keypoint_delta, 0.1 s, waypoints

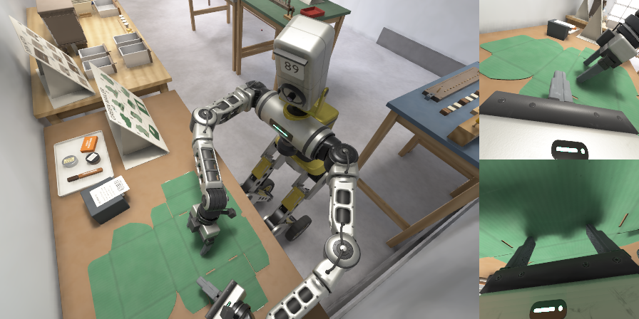R -123 789 279, -33 92 -20, 51 0 -86, 100. L -87 747 135, -77 20 60, 61 0 79, 0. Base. Camera 806, 2 79 62, 100 -3 0

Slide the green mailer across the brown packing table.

R507509512499502506504502498 L500501500499500499499500499 B500500500
